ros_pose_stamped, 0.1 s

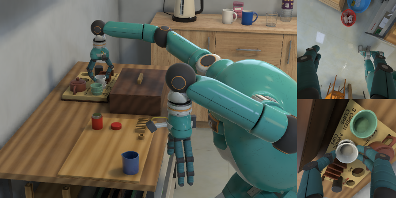R 496 -641 83, 0 0 -100, 98 21 0, 45, tips 0 -31 145, 12 31 147, -12 31 147. L 424 454 243, 0 0 -100, 0 -100 0, 126, tips 0 75 145, 12 -74 147, -12 -74 147. Base. Camera 720 1471 876, -19 -90 -39, -98 21 0
right_pose: {position: {x: 0.4959, y: -0.6414, z: 0.0830}, orientation: {x: 0.628, y: 0.778, z: 0.000, w: 0.001}}
right_gripper: {position: 0.0452}
right_thumb: {thumb_x: 0.0000, thumb_y: -0.0313, thumb_z: 0.1449}
right_index: {index_x: 0.0115, index_y: 0.0312, index_z: 0.1465}
right_middle: {middle_x: -0.0115, middle_y: 0.0308, middle_z: 0.1466}
left_pose: {position: {x: 0.4239, y: 0.4544, z: 0.2434}, orientation: {x: 1.000, y: 0.000, z: 0.000, w: 0.001}}
left_gripper: {position: 0.1261}
left_thumb: {thumb_x: 0.0000, thumb_y: 0.0751, thumb_z: 0.1454}
left_index: {index_x: 0.0115, index_y: -0.0741, index_z: 0.1465}
left_middle: {middle_x: -0.0115, middle_y: -0.0741, middle_z: 0.1465}
base: {forward: 0.0000, left: 0.0000, turn_left: 0.000}

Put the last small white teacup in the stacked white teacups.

right_pose: {position: {x: 0.4959, y: -0.6414, z: 0.0730}, orientation: {x: 0.628, y: 0.778, z: 0.000, w: 0.001}}
right_gripper: {position: 0.0306}
right_thumb: {thumb_x: 0.0000, thumb_y: -0.0219, thumb_z: 0.1428}
right_index: {index_x: 0.0115, index_y: 0.0234, index_z: 0.1453}
right_middle: {middle_x: -0.0115, middle_y: 0.0229, middle_z: 0.1453}
left_pose: {position: {x: 0.4239, y: 0.4544, z: 0.2434}, orientation: {x: 1.000, y: 0.000, z: 0.000, w: 0.000}}
